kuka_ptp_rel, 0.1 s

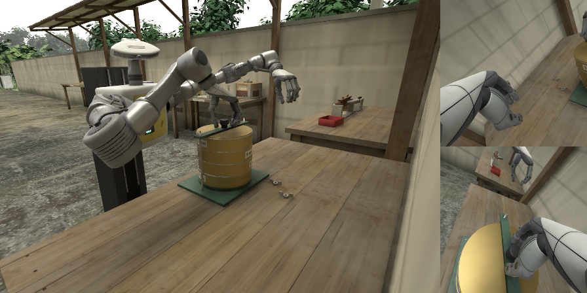R joints 67 59 -31 134 82 -91 47, 530 -129 232, -3 0 -100, 78 62 -2, 44, tips 14 22 134, 24 84 135, 7 80 135, -12 80 131. L joints 91 70 -68 105 94 -48 17, 712 169 282, 18 -17 -97, -71 66 -25, 30, tips 15 -28 134, 25 -74 136, 7 -73 135, -11 -74 132. Torso joints 555. Base. Camera 811 -905 424, -34 88 -32, 94 35 -2

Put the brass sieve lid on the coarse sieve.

R: PTP_REL {A1 0.76, A2 0.11, A3 0.45, A4 -0.75, A5 1.16, A6 -0.17, A7 -0.76}
R: GRIP(52.1)
L: GRIP(29.8)
